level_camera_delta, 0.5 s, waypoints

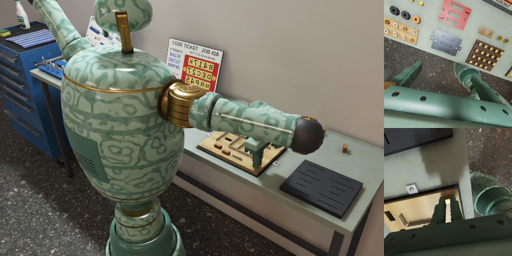R 210 776 965, 0 100 0, -66 0 -75, 11. L -356 458 1497, 0 100 0, 83 0 -56, 110. Base. Camera 1692, -2 54 84, 100 3 0

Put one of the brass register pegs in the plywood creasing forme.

R501505499500500500515 L500500500 B500500500
